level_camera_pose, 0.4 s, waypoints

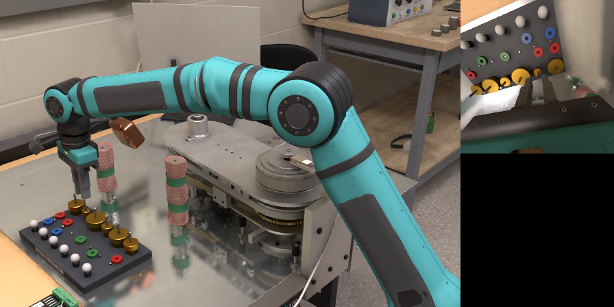R -345 632 1075, 0 100 -1, -65 1 76, 20. Base. Camera 730, 0 45 90, 100 0 0
R414658519500600499435501576020 B500500500

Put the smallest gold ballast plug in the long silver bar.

R414667519
